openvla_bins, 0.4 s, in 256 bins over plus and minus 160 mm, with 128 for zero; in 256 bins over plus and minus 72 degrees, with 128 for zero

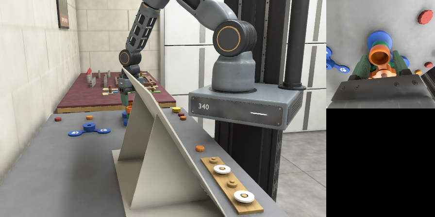R -133 -28 1267, 1 97 26, 76 -17 62, 58. Base. Camera 360, -1 -97 -25

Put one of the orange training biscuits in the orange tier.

116 104 122 127 127 128 116 128 128 128
